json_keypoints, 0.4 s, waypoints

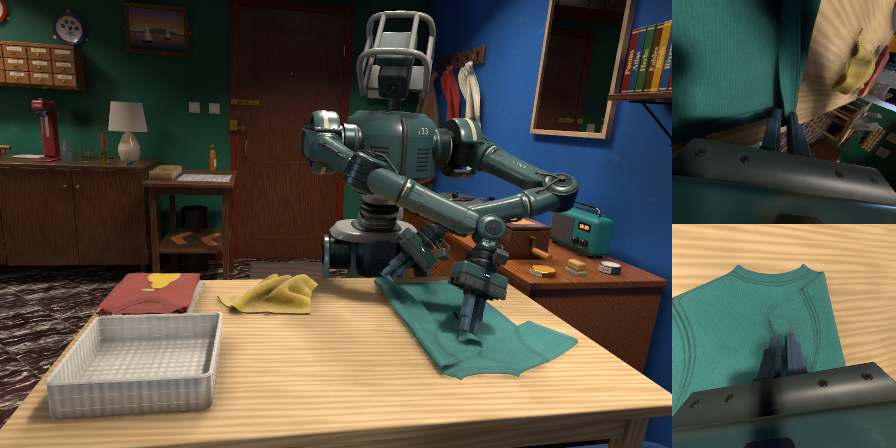R 584 22 835, 45 -33 -83, 0 -93 37, 10. L 276 -53 835, -1 -71 -70, 0 -70 71, 10. Base. Camera 1334 -399 1229, -96 18 -23, 17 98 5
{"right": {"points": [529.7, 61.8, 934.6, 583.8, 35.9, 829.6, 583.8, 8.2, 840.7]}, "left": {"points": [277.4, 32.6, 919.7, 276.2, -63.0, 845.6, 276.1, -42.0, 824.5]}, "base": [0.0, 0.0, 0.000]}

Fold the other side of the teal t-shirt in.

{"right": {"points": [529.4, 57.6, 934.6, 583.5, 38.2, 827.1, 583.5, -2.5, 843.3]}, "left": {"points": [277.7, 30.6, 922.4, 276.5, -69.8, 853.2, 276.3, -39.2, 822.3]}, "base": [-0.3, 0.1, 0.000]}
